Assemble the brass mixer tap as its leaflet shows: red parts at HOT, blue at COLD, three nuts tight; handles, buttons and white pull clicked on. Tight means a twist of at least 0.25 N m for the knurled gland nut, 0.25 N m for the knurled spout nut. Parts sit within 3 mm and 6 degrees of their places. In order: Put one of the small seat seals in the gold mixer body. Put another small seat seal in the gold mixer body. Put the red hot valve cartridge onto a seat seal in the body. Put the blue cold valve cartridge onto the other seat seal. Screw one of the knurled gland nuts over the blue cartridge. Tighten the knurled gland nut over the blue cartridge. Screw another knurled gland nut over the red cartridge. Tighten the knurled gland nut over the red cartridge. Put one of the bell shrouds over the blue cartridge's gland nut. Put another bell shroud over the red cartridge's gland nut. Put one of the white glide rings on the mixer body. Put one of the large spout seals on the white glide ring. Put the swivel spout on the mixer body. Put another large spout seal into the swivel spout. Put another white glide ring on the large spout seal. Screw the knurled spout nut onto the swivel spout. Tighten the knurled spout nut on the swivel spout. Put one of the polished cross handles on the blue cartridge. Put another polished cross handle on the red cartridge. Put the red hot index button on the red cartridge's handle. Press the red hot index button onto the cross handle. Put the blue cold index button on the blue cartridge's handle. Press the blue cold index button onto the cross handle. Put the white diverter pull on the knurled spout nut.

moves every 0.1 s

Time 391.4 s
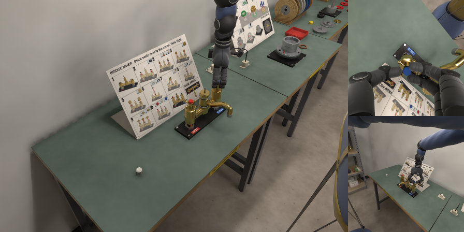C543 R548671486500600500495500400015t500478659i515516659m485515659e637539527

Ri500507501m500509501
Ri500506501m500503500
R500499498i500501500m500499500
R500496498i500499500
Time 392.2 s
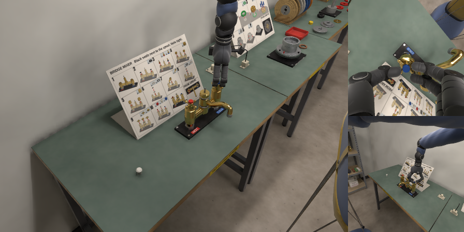C543 R548667485500600500494500400021t500478659i515521660m485521660e638537527

R499495487
R500499486
R500502489
R500504494e498502500
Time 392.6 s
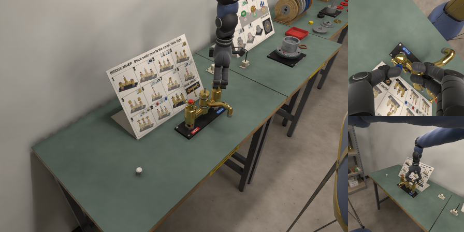C543 R548667480500600500495500400021t500478659i515521660m485521660e635538527

R501505497e499501500
R501504499
R501504499
R501504498
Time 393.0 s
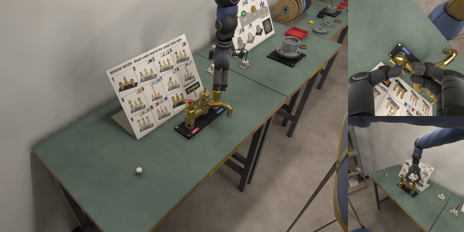C543 R548669480500600500494500400020t500478658i515521660m485521660e634538527

Rt500500501
hold
hold
R499491497t500492502i500506500m500506500
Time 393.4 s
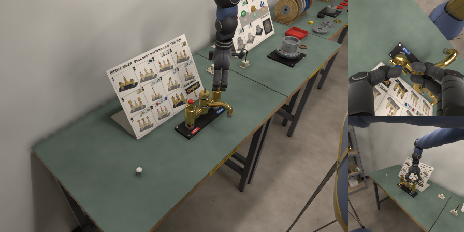C543 R548669480500600500494500400020t500478658i515521660m485521660e634538527

R495480494t500490502
R483475489500501500500t500493501
R472477483t500498500e472489497
R462485476500502500500m500501500e457489494
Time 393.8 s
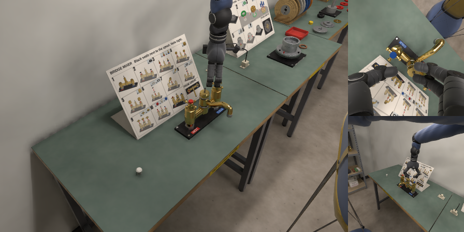C543 R539660475500600500493500400034t500470659i515527660m485526660e627534526

R456493471t500501499
R455500467500502499500t500501500
R457504466500503500500t500501500
R459507465e448505484
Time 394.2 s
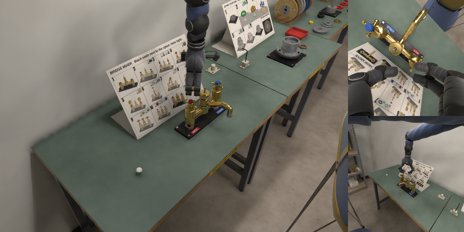C543 R520661461501600500489500401033t500471659i515527660m485527660e602533521

R461509464500502501500e449505482
R462510462500503501500e450508480
R463512461499503501500
R464514460500503500500
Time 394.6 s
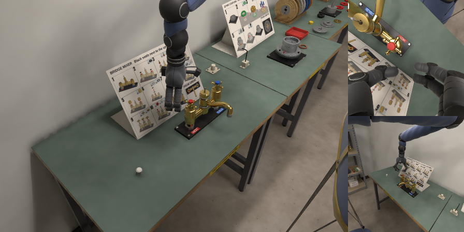C543 R503666445501600500485500401033t500472659i515527660m485527660e579536511

R466515460500503500500
R467515459500503501500e459515475
R469517459500503501500e460515473
R470518457500502501500e460518470
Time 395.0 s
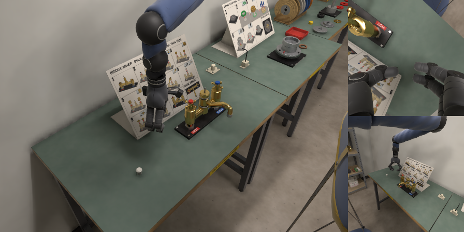C543 R488675427501600500481500402033t500472659i515527660m485527660e559542498

R472518457500502501500e462519469
R474520457500502501500e466521469
R476522457500502501500e468524468
R478524458500502501500e470523467
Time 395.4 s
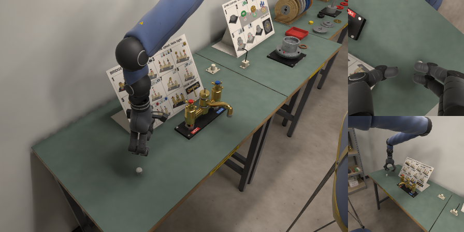C543 R477684408501600500478500402033t500472659i515527660m485527660e542551484

R482527461e474523469
R487524471e482522476
R494519483e491518486
R499510493
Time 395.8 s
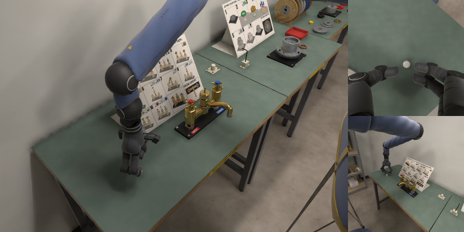C543 R472694398501600500477500403033t500472659i515527660m485527660e534559472

R501503498
hold
hold
R500510499
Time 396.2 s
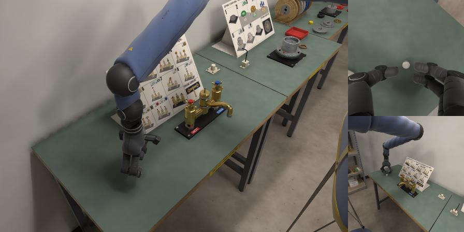C543 R472695397500600500477500403033t500472659i515527660m485527660e534560472

R500522499
R501525499
R501520499
R501511499
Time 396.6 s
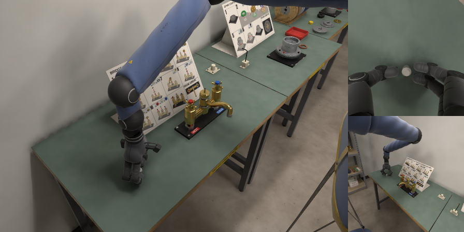C543 R472705398501600500477500403033t500472659i515527660m485527660e534567471

hold
hold
hold
Rt500504500i500496500m500496500
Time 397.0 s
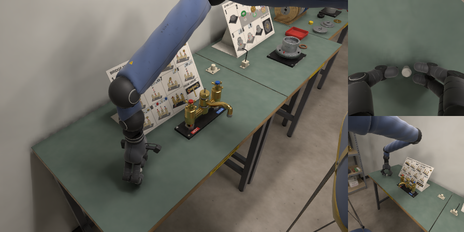C543 R472705397500600500477500403032t500472659i515527660m485527660e534567471

Rt500505500i500495500m500495500
Rm500495500
Rt500503500i500495500m500495500
Rt500502500i500495500m500495500
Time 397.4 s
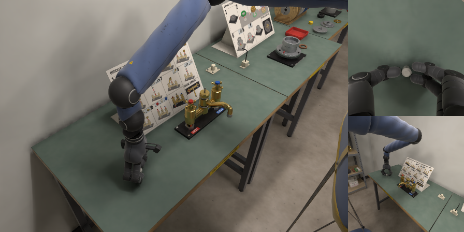C543 R472705397500600500477500403023t500476659i515522660m485521660e534567471

Rt500503500i500495500m500495500
Rt500503500i500495500m500495500
Rt500504500i500495500m500495500
Rt500504500i500495500m500495500
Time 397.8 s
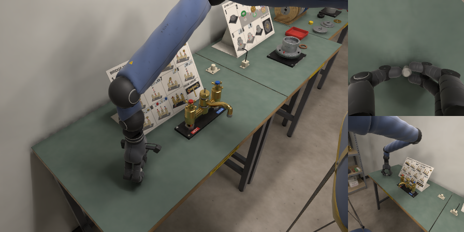C543 R472705397500600500477500403013t500480659i515515660m485515660e534567471

Rt500499500i500495500m500500499
Rt500501498i500499499m500499499
Rt500505497i500497498m500496498
Rt500507496m500495498
